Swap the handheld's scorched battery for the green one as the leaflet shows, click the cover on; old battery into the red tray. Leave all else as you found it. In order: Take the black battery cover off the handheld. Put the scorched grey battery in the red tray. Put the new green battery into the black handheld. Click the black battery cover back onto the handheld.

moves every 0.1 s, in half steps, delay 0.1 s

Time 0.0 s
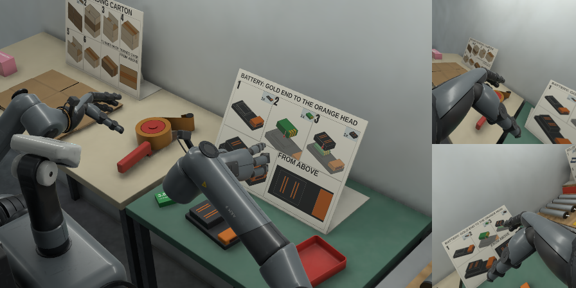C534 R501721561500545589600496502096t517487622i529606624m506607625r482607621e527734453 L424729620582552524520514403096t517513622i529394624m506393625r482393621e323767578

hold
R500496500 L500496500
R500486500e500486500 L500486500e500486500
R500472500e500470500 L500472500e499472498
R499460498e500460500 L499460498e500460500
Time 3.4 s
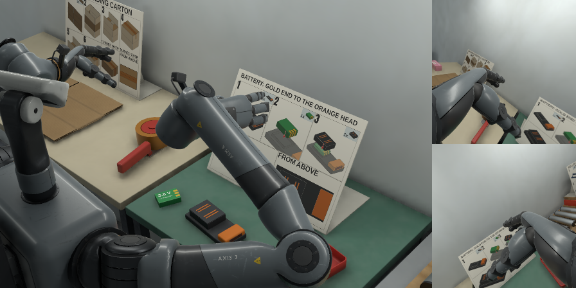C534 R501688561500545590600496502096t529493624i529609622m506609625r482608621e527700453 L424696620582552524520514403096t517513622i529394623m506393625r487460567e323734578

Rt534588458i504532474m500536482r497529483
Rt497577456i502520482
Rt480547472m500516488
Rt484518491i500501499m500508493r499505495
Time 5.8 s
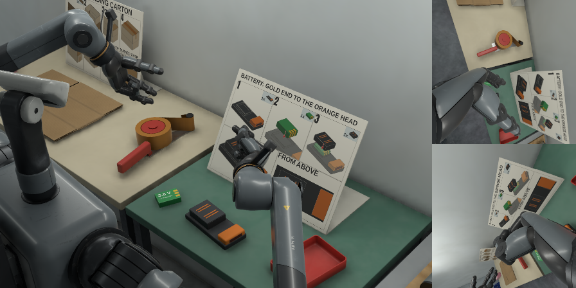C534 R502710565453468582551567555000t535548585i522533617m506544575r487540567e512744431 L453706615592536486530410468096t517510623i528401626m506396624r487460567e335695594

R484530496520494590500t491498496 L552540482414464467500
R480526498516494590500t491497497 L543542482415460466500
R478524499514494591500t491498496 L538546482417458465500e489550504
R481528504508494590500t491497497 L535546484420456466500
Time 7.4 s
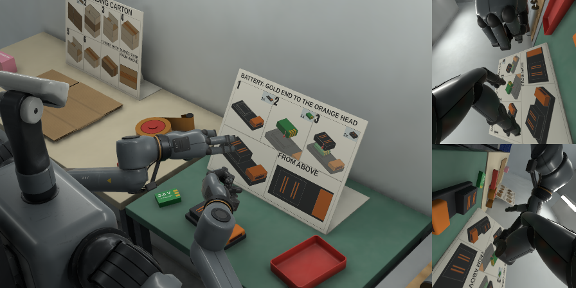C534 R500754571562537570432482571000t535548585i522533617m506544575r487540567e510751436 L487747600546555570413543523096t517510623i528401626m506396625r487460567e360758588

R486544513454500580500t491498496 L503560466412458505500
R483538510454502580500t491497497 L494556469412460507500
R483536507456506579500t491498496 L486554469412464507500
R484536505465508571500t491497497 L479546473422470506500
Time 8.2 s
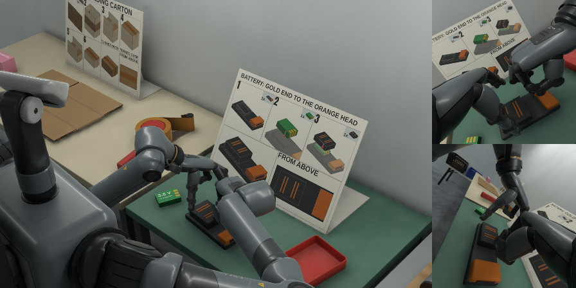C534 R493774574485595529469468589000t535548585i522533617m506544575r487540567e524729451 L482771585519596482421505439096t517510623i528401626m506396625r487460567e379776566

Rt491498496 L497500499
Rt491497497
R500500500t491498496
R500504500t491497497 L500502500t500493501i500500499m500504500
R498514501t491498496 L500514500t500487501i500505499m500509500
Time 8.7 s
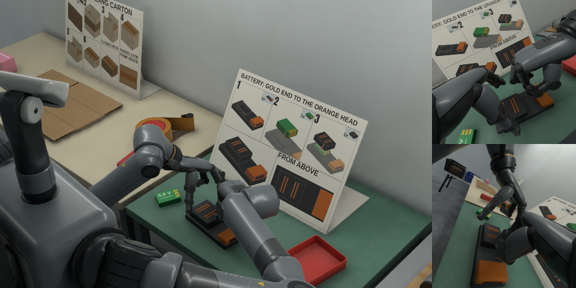C534 R492776574479594527472468590000t535548585i522533617m506544575r487540567e523729452 L481772584519595476422500438095t517510623i528401626m506396625r487460567e380777564

R498526501t491497497 L498526501t500485501i499508499m500512500
R497534502500498500500t491498496 L497534499502498499500t500488500m500512500
R497536502t491497497 L497538499t500489500i499507499m500512500
R498532501t491498496 L498534501t500487500i499510500m500512500
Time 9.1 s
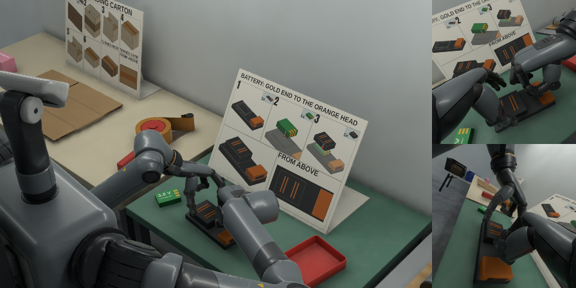C534 R492781574478594527471468590000t535548585i522533617m506544575r487540567e523732453 L481777584519595477422500437070t517495624i528409625m506408624r487460567e377778562

R500522500t491497497 L500524500t500489500i499511500m500512500
R500512500t491498496 L500514500t500502500i499511500m500506500
R500514500t491497497i501513506 Lt500494500i500501500m500503500r500500499
Rt491498496i501515507 Lt501480497i500506499m500508498r500500497
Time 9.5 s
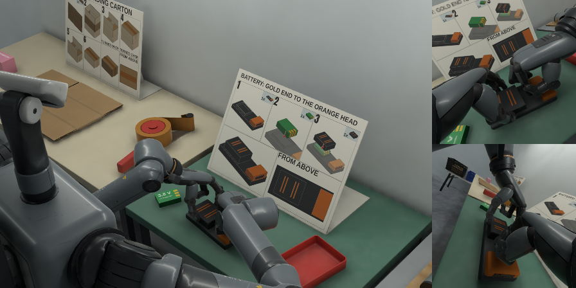C534 R491784574479594527471467590000t535548585i522533617m506544575r487540567e522734453 L481781584520595477422501437055t517489624i527418625m506418625r487460567e374778561

R502514499t491498497i501517508 Lt502467493i499511498m500514496
Rt491498496i501518508 L500506500t503467492i499513498m500515496r500500497
Rt491497497i502519508 Lt503466492i499517498m500519496r500500497
Rt491498496i502521509 Lt503467492r500500497
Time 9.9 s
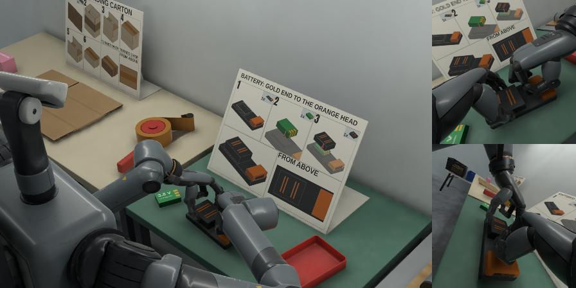C534 R491784574479594527471467590000t535548585i522533617m506544575r487540567e522734453 L481782584520595477422501437053t517486624i527417624m506417624r487460564e374778561

Rt491497497i502523509 Lr500500497
R502516499t491497496i502525510 Lr500500497
R502522499t491496497i502526510 L501502502
R501526497t491497496i502528511 L501500502r500499497
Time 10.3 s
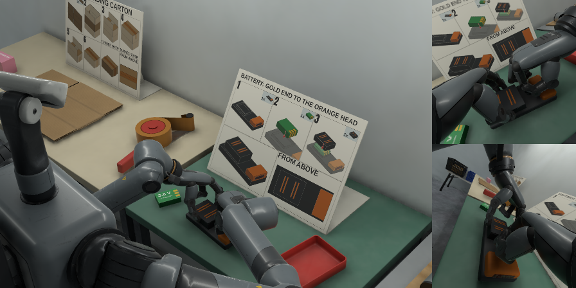C534 R491784574479594527471467590000t535550586i522532617m506544575r487540567e522734453 L481782584520595477422501437052t517486624i527418624m506418624r487460560e374778561

R501528497t491495497i502530511 L501498502
Rt491497496i503532511 L501494502
R502528499t491495497i503534512 L501490502r500499499
Rt491496496i503536512 L501488502
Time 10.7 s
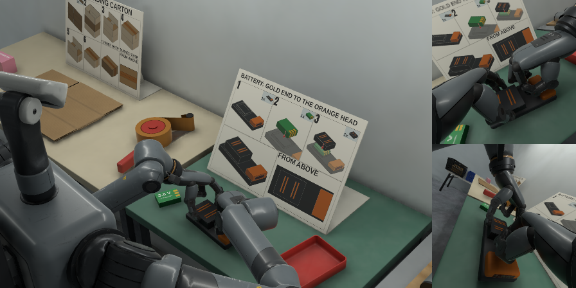C534 R491784575479594528471467590000t535551586i522533616m506544575r487540567e522734454 L481781584519595477422501437052t517486624i527418625m506418625r487459557e374778561

Rt491496495i503538512
Rt491495496i504541512
R502528499i504541512
Rt489495495i504543512
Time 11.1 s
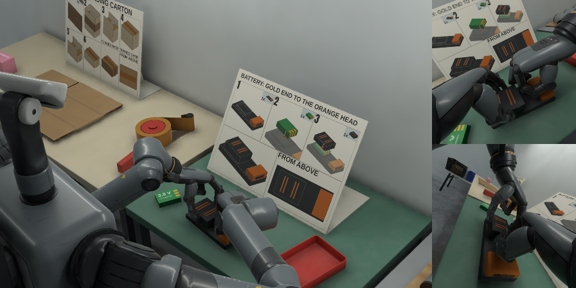C534 R491784574479594528470467590000t535552587i522533616m506544575r487540567e522734453 L480780583519595477422501437052t517486624i527418625m506418625r487458557e375778561

Rt490495495i504544512
Rt491494495
Rt491495496i504543509 L505504509
Rt491496495i504543508
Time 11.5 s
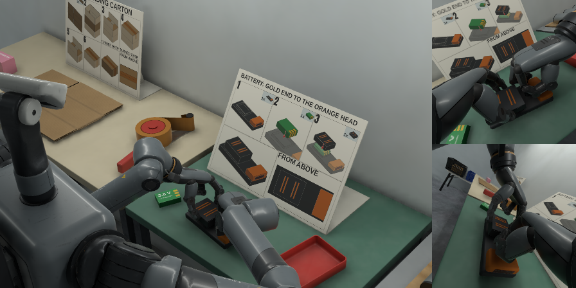C534 R492784573479594528471467590000t535551586i523538620m506544575r487540567e522734453 L481780583519595477422501437052t517486624i527418625m506418625r487458557e375778561

Rt491494496 L502504508
R498528504
Rt491496495
R498528504t491495496
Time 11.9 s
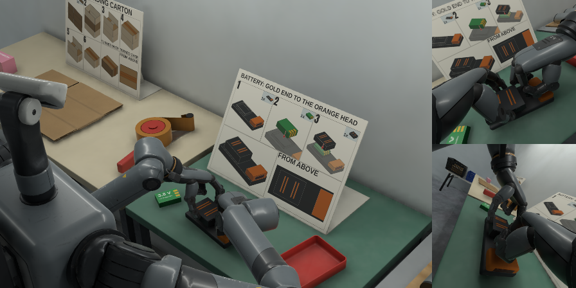C534 R492784574479594528471467590000t535551586i523538620m506544575r487540567e522734453 L481780584519595477422501437052t517486624i527418625m506418625r487458557e375778561

R498522504t491495497 L503502505
R499506503t491496495 L503496505
R499488503t491495496i504540506 L502486503
R498470504t491495495i503536505 L501474502
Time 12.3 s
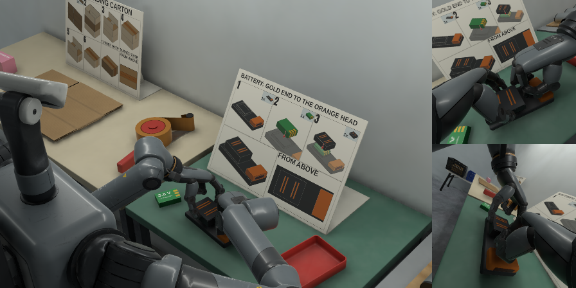C534 R492784574479594526471468590000t535552588i523546623m506544575r487540567e522733453 L481779584519595477422501437052t516486624i527418625m506418625r487458557e376778562

R498462501500504500500t490494493i501514503 L497468502
R496468500498514501500t494498495i500503501 L491470505505502501500
R497478502494526501500t497498498i500501500 L483472519512504505500t506467492r500499500
R496484505489538504500i500498499 L472468547517504506500
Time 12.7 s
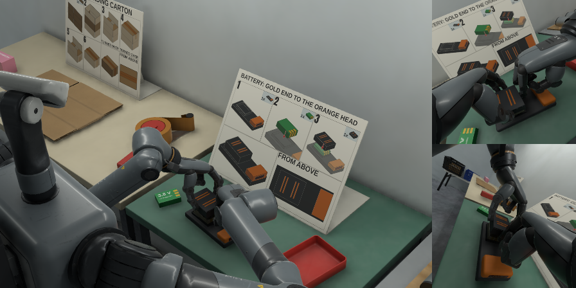C534 R491778574480594526475469592000t525546581i525560627m506544575r487540567e523732452 L480773586519596479422502437052t516486624i527418625m506418625r487458557e377777564

R489482509487548505500i499492498 L464462565523504508500
R484484512486554504500i499490498 L456458576527502510500
R481486516486556504500 L453456583527502510500
R479488519484556505500e475536556 L455456586528504509500
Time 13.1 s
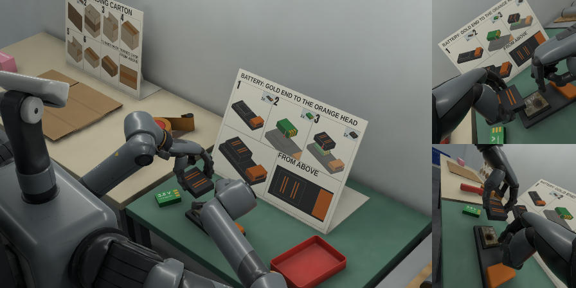C534 R490775575485596523509478597000t524545581i524554626m506544575r487540567e518743454 L472765600513599495421508440052t517487624i527418625m506418625r486457557e375773573

R477490520483556503500i500496499 L456458588529504511500
R476492519483554503500 L456458588529504511500
R476492519483554503500 L458458582528504509500
R476494519485552502500 L462462573526502508500
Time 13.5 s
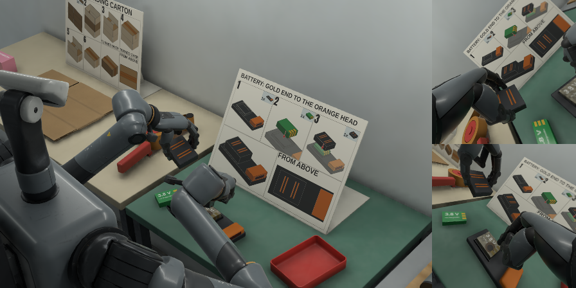C534 R485773579489598517549490587000t524544581i524549624m506544575r487540567e512750468 L463755620506598516418514445052t517487624i527418625m506418625r486457557e370766582

R480494517487544501500 L466470561520502507500
R485496511489532502500 L475480545515502505500
R490498506494520501500 L486486527511502503500
R497498502496510500500 L494494510505500501500
